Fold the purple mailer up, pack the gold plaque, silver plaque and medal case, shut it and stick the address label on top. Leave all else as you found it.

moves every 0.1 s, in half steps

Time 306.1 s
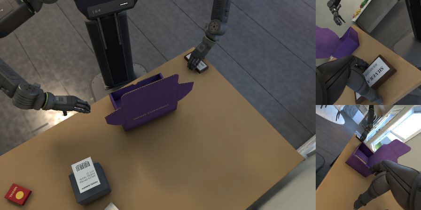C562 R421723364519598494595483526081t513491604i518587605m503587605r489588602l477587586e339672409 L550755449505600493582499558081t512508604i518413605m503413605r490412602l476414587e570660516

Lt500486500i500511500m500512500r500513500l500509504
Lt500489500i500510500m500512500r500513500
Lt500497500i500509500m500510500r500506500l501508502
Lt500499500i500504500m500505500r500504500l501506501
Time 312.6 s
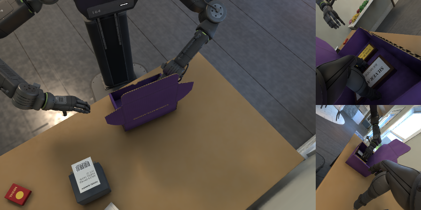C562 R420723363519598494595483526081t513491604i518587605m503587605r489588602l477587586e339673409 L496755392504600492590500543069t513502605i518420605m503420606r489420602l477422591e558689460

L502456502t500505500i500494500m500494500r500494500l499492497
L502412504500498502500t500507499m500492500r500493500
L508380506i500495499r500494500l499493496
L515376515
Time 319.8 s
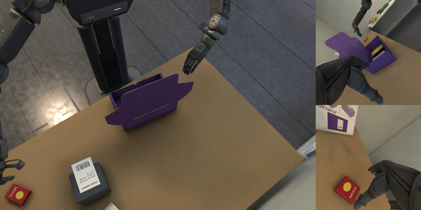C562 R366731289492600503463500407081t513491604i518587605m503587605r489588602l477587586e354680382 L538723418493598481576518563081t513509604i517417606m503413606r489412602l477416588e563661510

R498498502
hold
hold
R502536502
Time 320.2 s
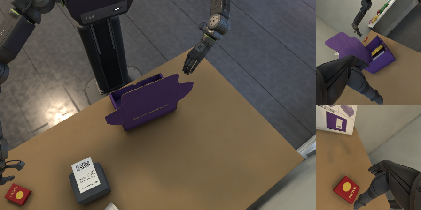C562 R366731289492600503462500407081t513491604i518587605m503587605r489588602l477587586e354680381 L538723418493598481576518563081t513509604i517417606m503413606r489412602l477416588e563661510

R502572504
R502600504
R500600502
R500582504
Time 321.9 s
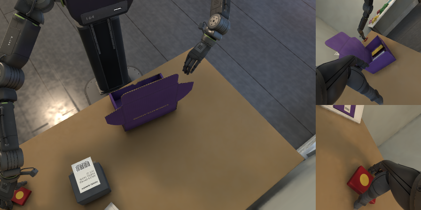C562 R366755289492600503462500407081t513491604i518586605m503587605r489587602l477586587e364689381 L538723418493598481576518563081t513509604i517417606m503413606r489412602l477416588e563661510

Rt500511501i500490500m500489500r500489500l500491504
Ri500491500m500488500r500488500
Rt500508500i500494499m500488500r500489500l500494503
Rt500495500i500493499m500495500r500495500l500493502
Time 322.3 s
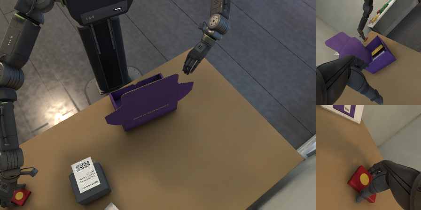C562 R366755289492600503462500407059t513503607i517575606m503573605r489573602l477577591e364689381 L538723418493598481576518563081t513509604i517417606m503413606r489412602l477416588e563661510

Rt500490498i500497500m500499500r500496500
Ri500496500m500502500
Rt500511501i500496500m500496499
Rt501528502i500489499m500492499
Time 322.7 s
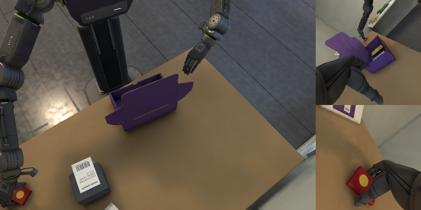C562 R366755289492600503462500407063t513496605i517570606m503573605r489571602l477572592e364689381 L538723418493598481576518563081t513509604i517417606m503413606r489412602l477416588e563661510

Rt502539498i500484498m500489498
Ri500483498m500491499r500496500l500496500
Rt501530496i500482497m501489498r500495500
Ri499481497
Rr501495499
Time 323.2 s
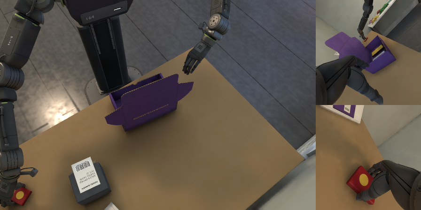C562 R366755289492600503462500407052t513504606i518569605m504570605r489570602l477568592e364689381 L538723418493598481576518563081t513509604i517417606m503413606r489412602l477416588e563661510

Rm500490498
hold
R500498502
hold
R500492502
R500454502t499531496r500496500
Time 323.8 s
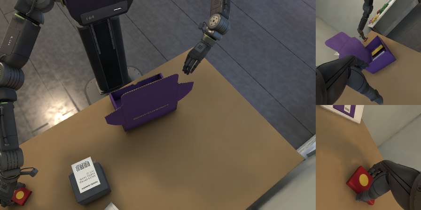C562 R366755289492600503462500407052t514504606i517569605m503569605r490569602l477568592e364689381 L538723418493598481576518563081t513509604i517417606m503413606r489412602l477416588e563661510

R504416506500496500500
R522410531500484500500
R544430565500470500500e416462537
R563454590500460500500
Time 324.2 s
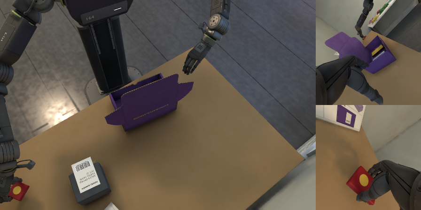C562 R369742293491600502470499405052t513504606i517569605m503569605r489569602l477568592e353684384 L538723418493598481576518563081t513509604i517417606m503413606r489412602l477416588e563661510

R572468603502454498500
R576474607502452498500
R576474607502452498500
R576474607502452498500
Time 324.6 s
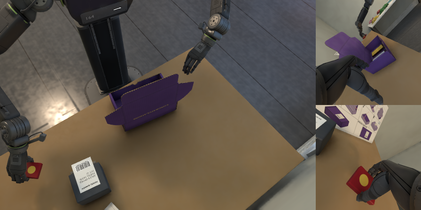C562 R382737310491600499496499400052t513504606i517569605m503569605r489569602l477568592e340677392 L538723418493598481576518563081t513509604i517417606m503413606r489412602l477416588e563661510

R576474607504452500500
R576474607504452500500
R576474607502452498500
R576474605502452498500
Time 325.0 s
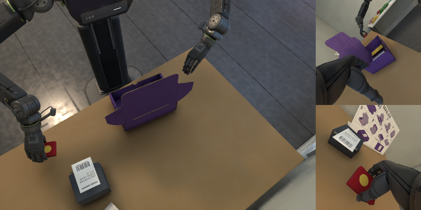C562 R393733326490600497521499402052t513504606i517569605m503569605r489569602l477568592e334671397 L538723418493598481576518563081t513509604i517417606m503413606r489412602l477416588e563661510

R576474605502450498500
R576474605502450500500
R576474605502452500500
R574474605502452500500
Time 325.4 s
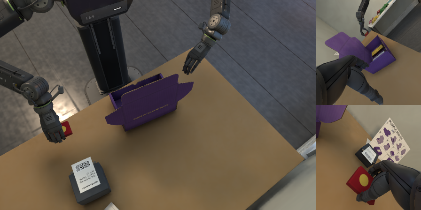C562 R408728345492600495550499414052t513504606i517569605m503569605r489569602l477568592e332668399 L538723418493598481576518563081t513509604i517417606m503413606r489412602l477416588e563661510

R574474605502452498500
R576478595502450498500
R579482583502450498500
R580490565502452500500
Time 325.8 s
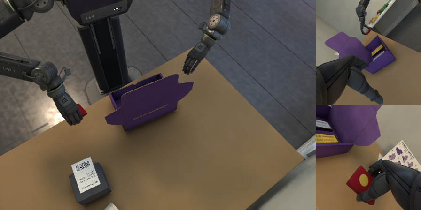C562 R419725360493600493570500429052t513504606i517569605m503569605r489569602l477568592e333670398 L538723419493598481576518563081t513509604i517417606m503413606r489412602l477416588e563661510

R583498549502452500500e542548465
R584502541502452498500
R584502535500452498500
R582502535500452498500
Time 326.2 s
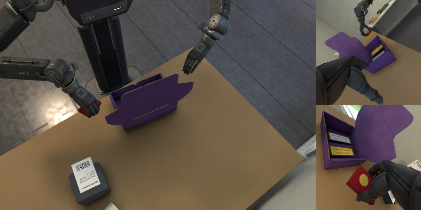C562 R435725369496600492589500455052t513504606i517569605m503569605r489569602l477568592e341678392 L538723418493598481576518563081t513509604i517417606m503413606r489412602l477416588e563661510

R582502535500452500500t499531495i501482497
R582502535500452500500
R584502535500452498500
R582502535500452498500
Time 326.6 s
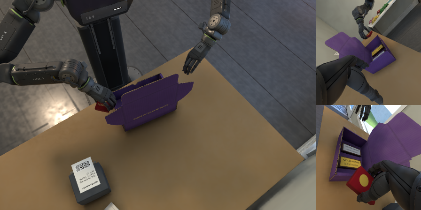C562 R447725374497600491598501478052t512504605i518568605m503569605r490569602l477568592e353686386 L538723418493598481576518563081t513509604i517417606m503413606r489412602l477416588e563661510

R582502535500452498500
R582502535500454498500
R582504535500454500500
R582502535500454500500
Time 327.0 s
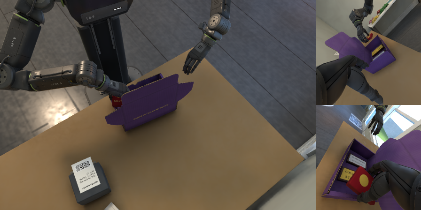C562 R464726381500600491600500510052t511504605i518568605m503569605r490570602l477568592e367691380 L538723418493598481576518563081t513509604i517417606m503413606r489412602l477416588e563661510

R580504535500452500500t502531496i499484497
R582502533500452498500
R576502533500456498500
R553500523500470498500
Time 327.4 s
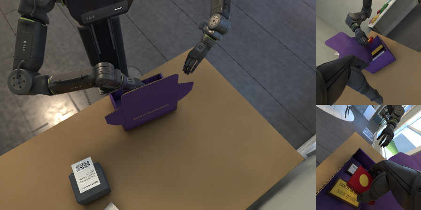C562 R478727386503600492593501537052t512504605i518568605m503569605r490569602l477568592e383693377 L538723418493598481576518563081t513509604i517417606m503413606r489412602l477416588e563661510

R525498514500484498500
hold
hold
hold
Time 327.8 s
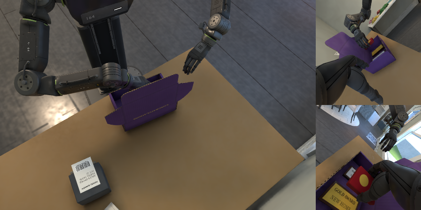C562 R482727388504600492590500544052t512504605i518568605m503569605r490569602l477568592e387694376 L538723419493598481576518563081t513509604i517417606m503413606r489412602l477416588e563661510

hold
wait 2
R496500500
Rt503531496
hold
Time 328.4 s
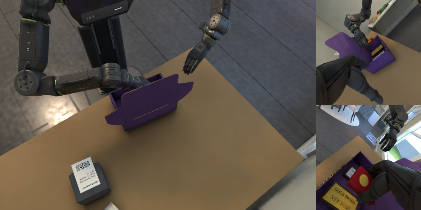C562 R482727388504600492590500544052t512504605i518568605m503569605r490569602l477568592e387694377 L538723419493598481576518563081t513509604i517417606m503413606r489412602l477416588e563661510

hold
R508530497
R516564493
R516590493
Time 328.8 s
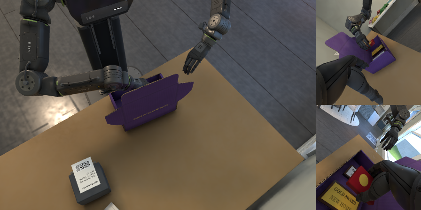C562 R483732387504600493590500544052t514503606i518568605m503569605r490569602l477568592e388695378 L538723419493598481576518563081t513509604i517417606m503413606r489412602l477416588e563661510

R508594495
R500578498t500532496m500492499
R496556500
R496540502
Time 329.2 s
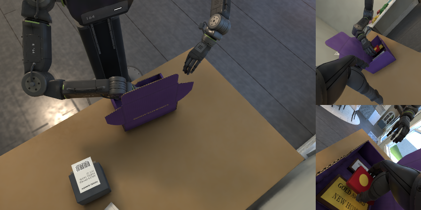C562 R484746387504600493590500544052t514504606i518568605m503569605r490569602l477568592e389701381 L538723419493598481576518563081t513509604i517417606m503413606r489412602l477416588e563661510

R498530502
R498520502
hold
hold
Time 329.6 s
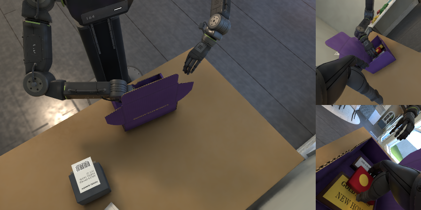C562 R484750387504600492590500544052t514504606i518568605m503569605r490569602l477568592e389702382 L538723419493598481576518563081t513509604i517417606m503413606r489412602l477416588e563661510

hold
R498500500t499524499i500488499m500493499r500497500
Rt500508501i500496500m500498500r500499500
Rt500499500i500501500m500501500r500501500
Rt500499500i500501500l500502500
Rt500499500i500502500m500502500r500502500l500503500
Rt500499500i500502500m500502500r500503500l500503500
Rt500497500i500503500m500504500r500504500
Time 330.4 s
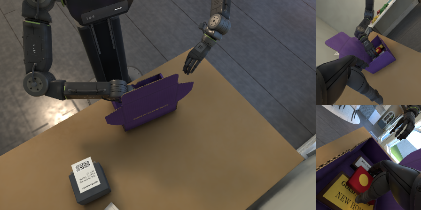C562 R484750386504600492590500544058t514500606i518571605m503571605r490571602l477571592e389702382 L538723419493598481576518563081t513509604i517417606m503413606r489412602l477416588e563661510

Rt500498500i500503500m500503500
Rt500501500l500501500
Rt500503500
Ri500502500m500502500r500502500l501502500
Ri500506500m500506500r500507500l501506498
Rr500506500
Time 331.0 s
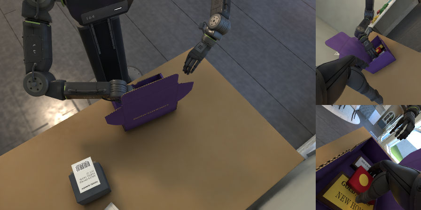C562 R484750386504600492590500544063t514501606i518576605m503576605r489577602l477575592e389702382 L538723419493598481576518563081t513509604i517417606m503413606r489412602l477416588e563661510

Rl500505498
Rl500502500
hold
Rl499500500
R496476500t499500499i500495500m500495500r500495500l500497501 Lt500495501i500501500m500505500r500505500l500506503
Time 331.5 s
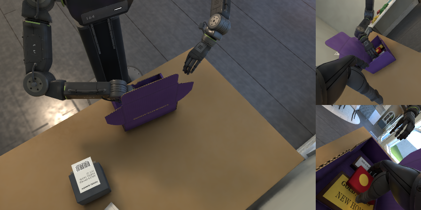C562 R484750386504600492590500544066t514501605i518580605m503580605r489580602l477579590e389702382 L538723419493598481576518563081t513509604i517417606m503413606r489412602l477416588e563661510

R496436500498502500500 Lt500489501i500507500m500510500r500511500l500511504
R492400498t499501499l500498501 Lt500487500i500507499m500511500r500511500l500512503
R484382497t500503500e490450467 Lt500490500m500511500r500511500l500508501
R461396490500502498500t500506500i500496500m500498500r500499500 Lt500491500i500506499m500512500r500511500l500504500
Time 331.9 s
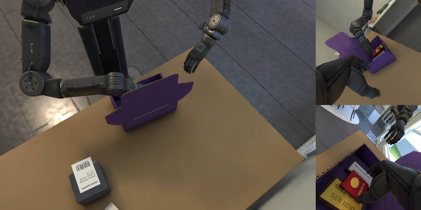C562 R484737386504600491590500543060t513502605i518575605m503575605r489575602l477577591e388697379 L538723419493598481576518563058t513495605i517425606m503425606r489425602l477430592e563661510

R427426477502504496500t500502500i500499500m500499500 Lt500489500i500510500m500512500r500511500l500504500
R398456468502508494500t500504500i500498500m500498500 Lt500495500i500511500m500505500r500505500l500504500
R382472463502508492500t500499500i500502500m500501500 Lt500497500i500504500m500504500r500504500
R378478462502508492500m500501500 L476498495498500498500t500501500m500501500
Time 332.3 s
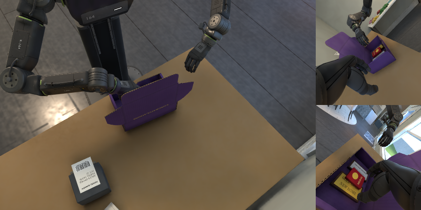C562 R469726381507599491592497540054t513506605i518573605m503573605r489575602l477576591e372691378 L538723418493598481576518563040t513487605i517435606m503435606r489434602l477434592e563661510

R378482460502510492500 L441500482494502496500t500493499i500503499m500504499
R378486456505510490500 L410500472491504491500t500498500i500502500m500501500
R379492454505510490500 L392500465489504491500t500496499i500503499m500502499
R379494454505510490500 L386498465487504491500t500501500i501500500m500499500
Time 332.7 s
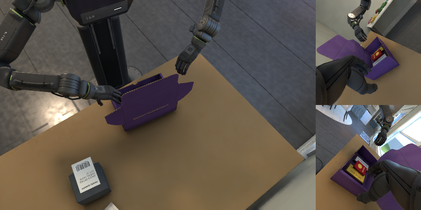C562 R449724374513599493593491534057t513505605i518574605m503574605r489575602l477576591e351683385 L526723414497597477577517561034t513484605i517437605m503437605r489436602l477434592e563664506

R379496454503510490500 L384500465487504491500
R388494457503510490500 L386502463487504491500
R402494460503508488500 L388504461489502491500
R449490475505502484500 L395512453493502492500i499500500
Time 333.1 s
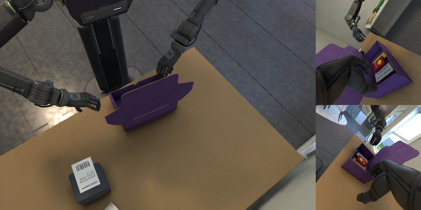C562 R430723366519598494594484529057t513505605i518574605m503574605r489575602l477576591e337672394 L507724407501596470580517558035t513485604i518437605m503437605r489436602l477434592e564672494

R518486495507494476500 L405526442497500490500
R575482513510486469500e538546474 L414538433501500490500e465572386
R607482521510482465500e556564465 L418542429501500490500e455568383
R595484520508484470500 L433534442500500492500
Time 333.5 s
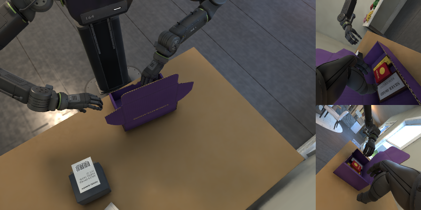C562 R438720366535594501588467533057t513505605i518574605m503574605r489575602l477576591e340677393 L491729396507595470581512558035t513485604i517437605m503437605r489436602l477434592e559685475

R559488516 L458522467500500494500
hold
hold
hold
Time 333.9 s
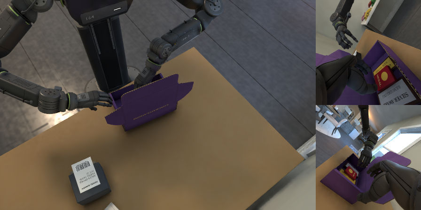C562 R446719368542591504584460536057t513505605i518574605m503574605r489575602l477576591e344681390 L486732392509595470581510558035t513485604i517437605m503437605r489436602l477434592e555689469

hold
hold
hold
hold
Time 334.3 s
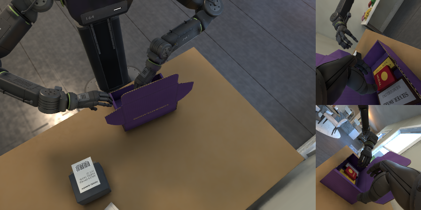C562 R446719368542591504584460536057t513505605i518574605m503574605r489575602l477576591e344681390 L486732392509595470581510558035t513485604i517437605m503437605r489436602l477434592e555689469

R502500504 L502498502
hold
R502500502
hold
hold
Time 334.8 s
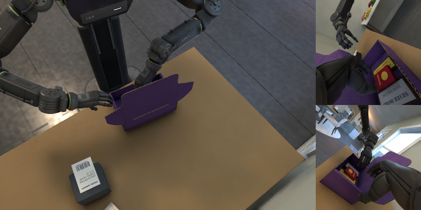C562 R446719368542591504584460536057t513505605i518574605m503574605r489575602l477576591e344682390 L486732391509595470581510558035t513485604i517437605m503437605r489436602l477434592e555689469

hold
R499494492510510497500 L493538488504500502500
R495490480522520495500 L487572477506498504500
R494488472528528494500 L487574477
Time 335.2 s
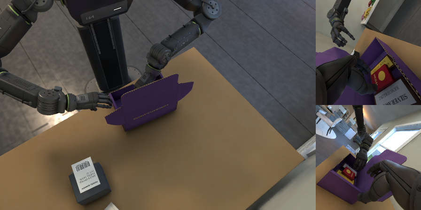C562 R446718367543590507585457530057t513505605i518574605m503574605r489575602l477576591e344682391 L486738390508596472581510558035t513485604i517437605m503437605r489436602l477434592e553691467

R494488470532530494500 L493554488
R494488472532530494500 L498532496500500502500
R494486472532532494500 L502526502
R494488472532532496500 L502524502
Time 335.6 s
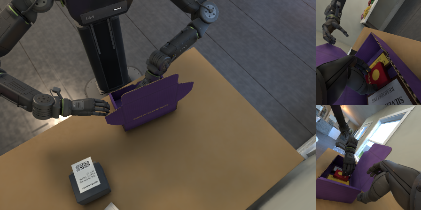C562 R445716362548586516587451505057t513505605i518574605m503574605r489575602l477576591e343681392 L485745388507596473581511558035t513485604i517437605m503437605r489436602l477434592e551695466

R494488470532532496500 L502522502
R494488470530530494500 L500516500
R494488470530530494500 L502516500
R494488468530532494500
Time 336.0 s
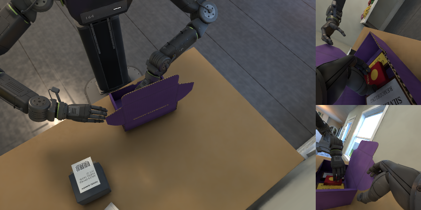C562 R444714356555580523583450476057t513505605i518574605m503574605r490575602l477576591e342681392 L485747388507596473581511558035t511485604i517437605m503437605r489436602l477434592e551695466

R496488468532532496500 Li501500501
R496488470532532494500 L502514500t502500501i502500501
R496488470532532494500
R494490470532532494500 Lt503500501i502499501
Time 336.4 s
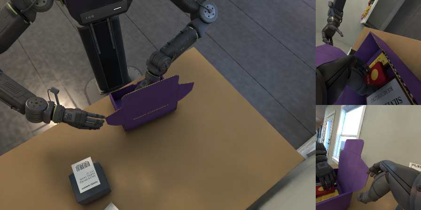C562 R444712351561574527576454455057t513505605i518574605m503574605r490575602l477576591e341680393 L485747388506596472580511558035t512485604i517437605m503437605r489436602l477434592e551695466

R494490472530530496500
R495492480520520497500
R499496490510510499500
hold
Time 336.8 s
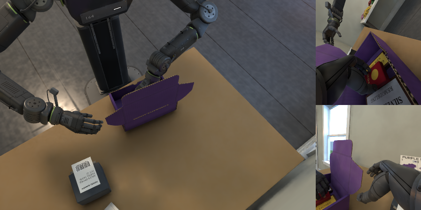C562 R443710348566569528568460439057t513505605i518574605m503574605r490575602l477576591e340678393 L485746388506596472580511558035t512485605i518437605m503437605r489436602l477434592e551695466

hold
hold
R513504481512502499500t500494500i500506500m500506500r500506500l500505498 Lt503500500i501498500
R527510460526504498500t500493500r500507500l500506498e538514468
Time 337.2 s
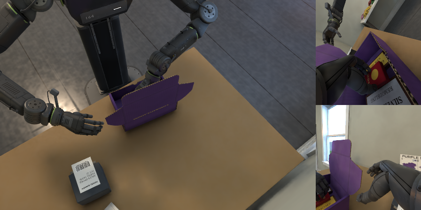C562 R444711346567568531568462437064t513502605i518578605m503578605r489578602l477579590e341679392 L485747388507596472580511558035t512484604i518437605m503437605r489436602l477434592e551695466

R535516448538506498500m500505500e553520459
R537520448542506499500e559522460
R537524452544506499500e560524464
R537524454546508499500
